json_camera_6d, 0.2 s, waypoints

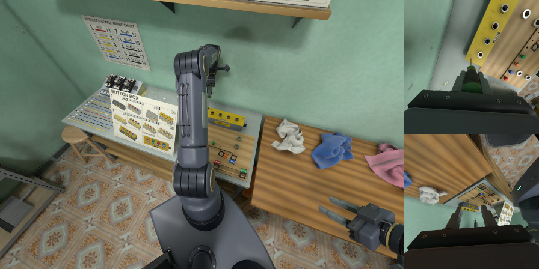R 415 233 476, -35 -10 93, -86 42 -28, 45. L 43 -253 866, -1 59 81, 0 81 -59, 29. Base. Head 60 55. Camera 1557, 0 -57 -82
{"right": {"position": [0.415, 0.233, 0.476], "rotation": [0.360, 0.904, 0.230, -0.864, 0.416, -0.284], "gripper": 0.045}, "left": {"position": [0.043, -0.253, 0.866], "rotation": [1.000, 0.008, 0.008, -0.002, 0.807, -0.590], "gripper": 0.029}, "base": [0.000, 0.000, 0.000], "head": [1.043, 0.964]}

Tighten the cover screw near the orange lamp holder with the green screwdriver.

{"right": {"position": [0.415, 0.233, 0.476], "rotation": [0.357, 0.904, 0.235, -0.863, 0.415, -0.287], "gripper": 0.045}, "left": {"position": [0.043, -0.247, 0.873], "rotation": [0.997, 0.074, -0.035, -0.080, 0.806, -0.587], "gripper": 0.000}, "base": [0.000, 0.000, 0.000], "head": [1.043, 0.964]}
